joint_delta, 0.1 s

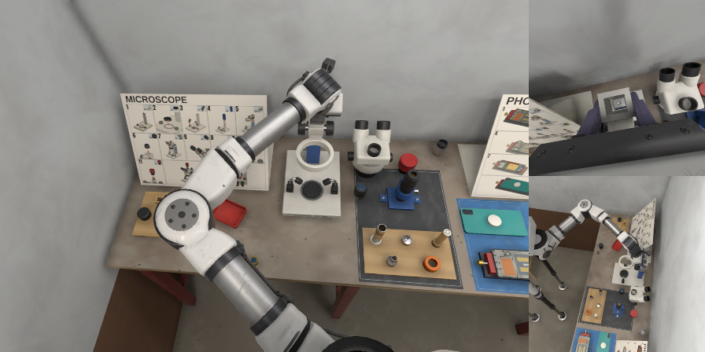R joints -42 104 86 99 97 69 -46, 856 -107 241, 49 -13 -86, -26 -96 -1, 47. Torso joints 609. Base. Camera 268 73 924, 53 -2 -85, -17 -98 -8

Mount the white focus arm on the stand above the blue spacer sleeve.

R501491511503509493496490 B500500500
